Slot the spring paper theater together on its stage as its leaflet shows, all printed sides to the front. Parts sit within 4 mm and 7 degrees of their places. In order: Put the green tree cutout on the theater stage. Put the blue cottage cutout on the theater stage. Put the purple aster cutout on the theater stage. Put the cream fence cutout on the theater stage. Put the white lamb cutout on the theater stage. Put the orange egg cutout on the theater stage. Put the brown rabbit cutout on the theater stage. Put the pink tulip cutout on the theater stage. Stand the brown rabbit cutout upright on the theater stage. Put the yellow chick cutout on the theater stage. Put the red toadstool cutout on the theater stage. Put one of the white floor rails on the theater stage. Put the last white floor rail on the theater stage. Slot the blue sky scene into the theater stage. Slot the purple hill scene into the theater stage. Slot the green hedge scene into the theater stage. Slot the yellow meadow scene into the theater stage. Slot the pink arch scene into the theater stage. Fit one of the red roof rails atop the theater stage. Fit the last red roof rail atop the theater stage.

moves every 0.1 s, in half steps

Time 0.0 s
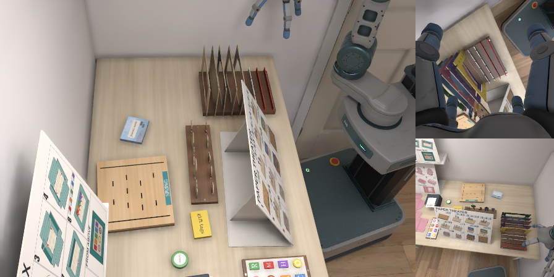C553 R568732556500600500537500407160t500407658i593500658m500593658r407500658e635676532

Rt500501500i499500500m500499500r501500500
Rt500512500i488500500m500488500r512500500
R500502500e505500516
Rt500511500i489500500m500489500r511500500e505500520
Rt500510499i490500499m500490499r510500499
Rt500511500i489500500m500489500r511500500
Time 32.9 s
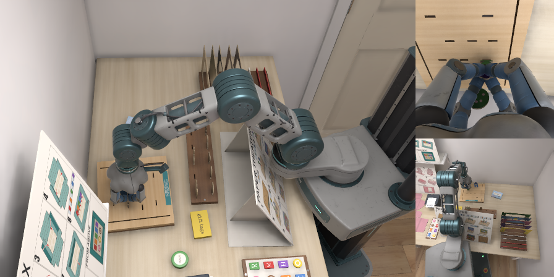C553 R459782407493600500442496419003t500489657i511500656m500511656r488500657e526681418

R500508500t499514492i482498489m498482489r522498486
R500504500t499514492i482498489m498482489r522498486
Rt499514492i482498489m498482489r522498487
Rt499514492i482498489m498482489r522498487
Rt499514492i482498489m498482489r522498486
Rt499511494i485498492m498485492r518498490
R500500500t500504498i494499497m499494497r507499497
R500498500t500499500i501500500m500501500r499500500
Rt500497500i503500500m500503500r497500500
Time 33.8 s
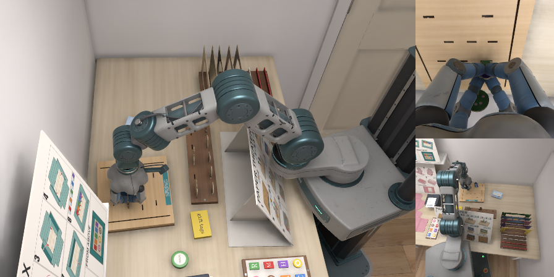C553 R459782407493600500442496419005t500488657i512500657m500512657r488500657e526682418

Rt500495500i505500500m500505500r495500500
Rt500493500i507500500m500507500r494500500
Rt500493500i507500501m500507501r494500500
Rt500496500i503500501m500503501r497500500
Rt500499500
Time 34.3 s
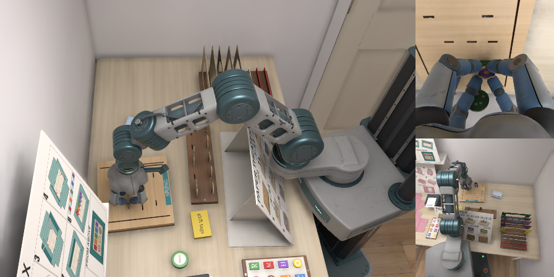C553 R459782407493600500442496419022t500480657i520500657m500520657r480500657e526682418

R500498500t500499500i501500500m500501500r498500500
R500482500
R502466502
R508460504i501500500
R518462505
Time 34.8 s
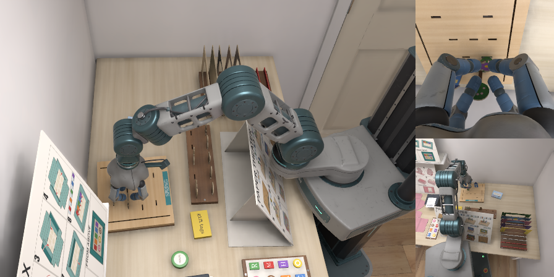C553 R460776407493600500442496419023t500479657i521500657m500521657r479500657e528679418

R540474511500502500500
R565486518
R585492524500504502500
R597496527498504502500
R605498529498504502500
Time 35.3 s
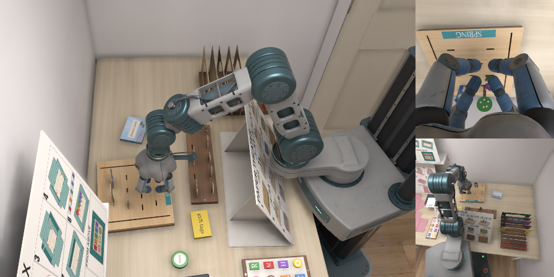C553 R480772413490600500440494421023t500479657i521500657m500521657r479500657e543668422

R607500529498504500500
R603504527498504500500
R595506525498504500500
R581506522
R565508518
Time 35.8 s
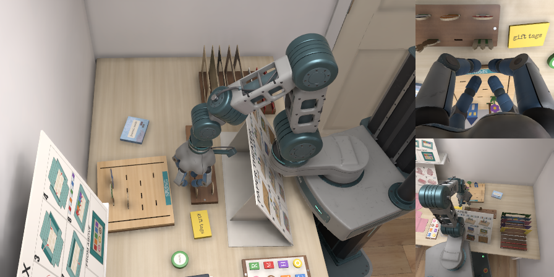C553 R503773419488599498437491422023t500479657i521500657m500521657r479500657e565661427

R540516511
R520524505
R508518502
hold
hold
